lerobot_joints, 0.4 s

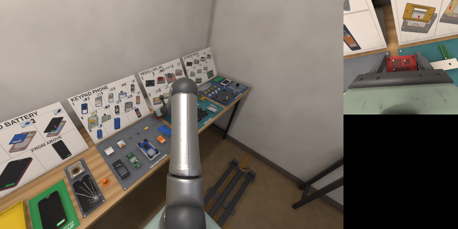R joints 46 53 9 91 104 20 45, 641 -382 19, 74 -9 -67, -11 -99 0, 79. Torso joints 511. Base. Camera -7 92 707, 54 -51 -67, -69 -72 0
{"j1.pos": 46.2, "j2.pos": 53.3, "j3.pos": 9.1, "j4.pos": 91.3, "j5.pos": 104.1, "j6.pos": 19.8, "j7.pos": 45.5, "grip.pos": 72, "t1.pos": 510.9, "forward.pos": 0.0, "left.pos": 0.0, "turn_left.pos": 0.0}

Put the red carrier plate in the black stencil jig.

{"j1.pos": 46.5, "j2.pos": 51.3, "j3.pos": 9.6, "j4.pos": 91.7, "j5.pos": 99.8, "j6.pos": 19.2, "j7.pos": 50.0, "grip.pos": 63, "t1.pos": 510.9, "forward.pos": 0.0, "left.pos": 0.0, "turn_left.pos": 0.0}
